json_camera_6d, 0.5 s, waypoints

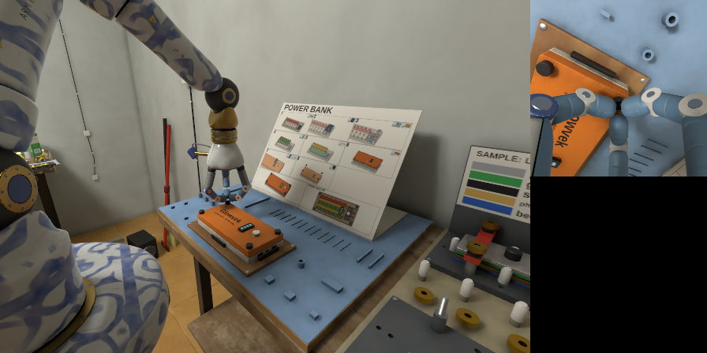R -94 59 643, 0 94 34, 76 -22 62, 8, tips 0 -12 132, 10 6 133, -10 6 132. Base. Camera 1184, -1 -94 -33
{"arm": {"position": [-0.094, 0.059, 0.643], "rotation": [-0.655, -0.256, 0.711, 0.756, -0.221, 0.617], "gripper": 0.008, "thumb": [0.000, -0.012, 0.132], "index": [0.010, 0.006, 0.133], "middle": [-0.010, 0.006, 0.132]}, "base": [0.000, 0.000, 0.000]}

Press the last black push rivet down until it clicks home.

{"arm": {"position": [-0.094, 0.065, 0.645], "rotation": [-0.655, -0.247, 0.714, 0.755, -0.225, 0.615], "gripper": 0.000, "thumb": [0.000, -0.004, 0.133], "index": [0.004, 0.003, 0.133], "middle": [-0.004, 0.003, 0.132]}, "base": [0.001, 0.001, 0.001]}
